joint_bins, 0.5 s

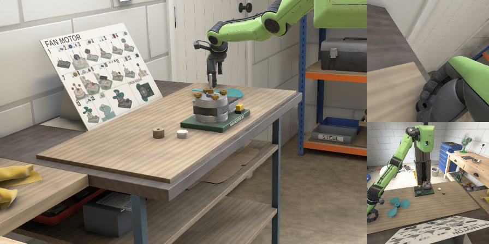R joints 41 37 33 -53 49, 552 -615 27, 0 0 -100, 37 -93 0, 17, tips 15 28 124, 23 61 125, 7 59 125, -10 41 61. Torso joints 760. Base. Camera 5 1350 491, 31 -91 -29, -95 -31 -4

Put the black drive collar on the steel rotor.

110 132 187 78 146 5 128 130 128 128 128 128 128 127 128 128 129 126 128 128 128 128
